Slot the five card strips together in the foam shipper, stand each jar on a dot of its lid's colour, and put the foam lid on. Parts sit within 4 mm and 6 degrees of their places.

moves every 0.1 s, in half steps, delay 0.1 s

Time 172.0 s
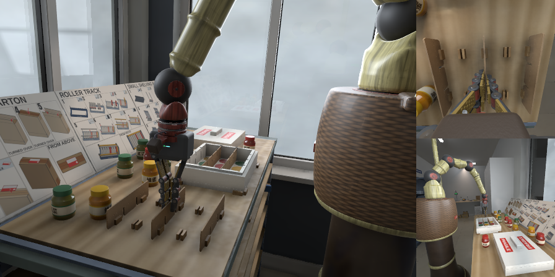C514 R483578415500600500595500470002e538420431

R505406503
R508414517
R517432536502498498500
R529456563502484498500
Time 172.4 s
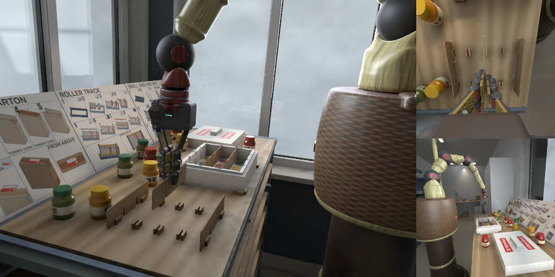C514 R483560416499600499595501470002e544407434

R537472582500470498500
R540488585500456498500
R537492578500446500500
R536498570502440500500
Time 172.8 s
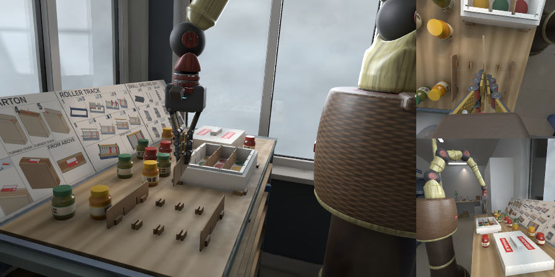C514 R489554429500600499599500485002e549399443

R531496562502440500500
R528496559502440500500
R526498559500440500500
R528498559500442500500
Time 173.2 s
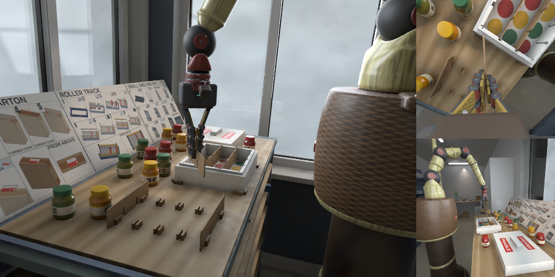C514 R495554444500600500596500528002e551396451

R528496559500442500500
R530496560502440500500
R531496562502440500500
R534496568500440500500
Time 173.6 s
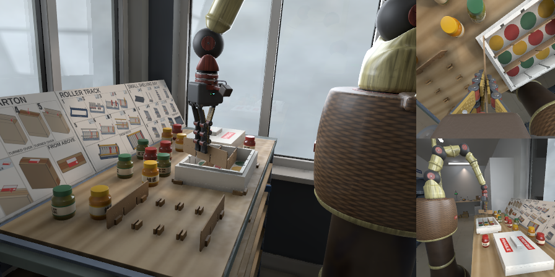C514 R501554458500600499571501570002e553394458

R534500574500442500500
R535508580500452500500
R537516580502464500500
R530526558502480500500
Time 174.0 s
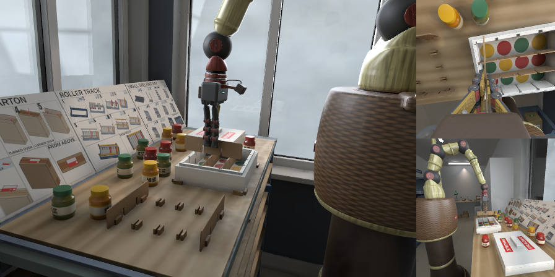C514 R508555473500600499538501593002e556393468

R516528532
R508518511
hold
hold
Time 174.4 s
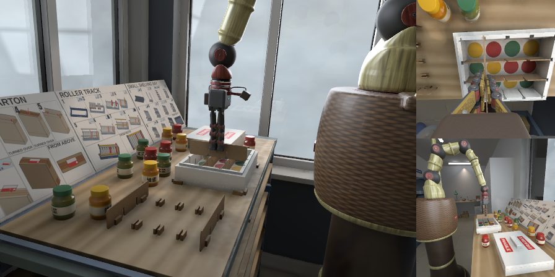C514 R512561482500600500529500596002e554396473

hold
R500504502
R498512500
R498516498
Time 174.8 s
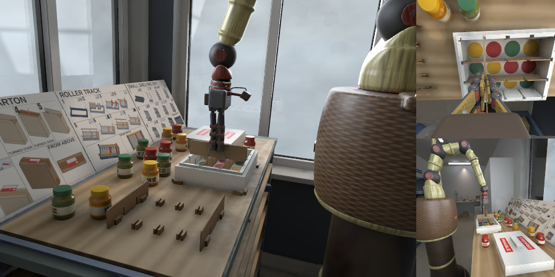C514 R512561482500600500529500596002e554397473

R500514500
R504516499
R506520501500500502500
R504524501
